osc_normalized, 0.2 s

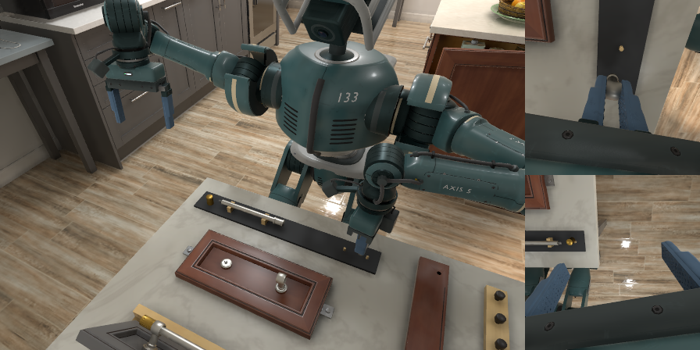R 335 -325 238, 13 4 -99, 24 -97 -1, 110. L 301 181 55, 0 0 -100, -99 12 0, 16. Base. Camera 785 215 627, -67 -37 -65, -47 88 -2

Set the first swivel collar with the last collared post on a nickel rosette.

[0.000, 0.000, 0.000, 0.000, 0.000, 0.000, -1.00, 0.114, -0.190, 0.047, 0.001, 0.003, 0.632, 0.84, 0.000, 0.000, 0.000]
